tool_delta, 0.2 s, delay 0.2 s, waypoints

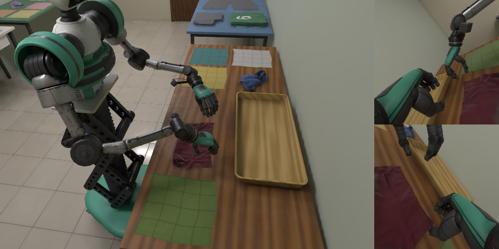R 48 817 752, 5 100 2, 93 -5 37, 38, tips 15 20 124, 21 73 125, 4 73 125, -13 74 122, -28 76 109. L 64 737 911, 23 88 -42, -36 48 80, 38, tips 15 -21 124, 21 -73 125, 4 -73 125, -13 -74 122, -28 -76 110. Base. Camera 1680, -2 66 75, 100 3 0

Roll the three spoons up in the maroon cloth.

R501500501500500501501t500500500i500499500m500500500r500499500l500500500 L465566513454499484501t500500501i499500500r500499500l500500500 B500500500
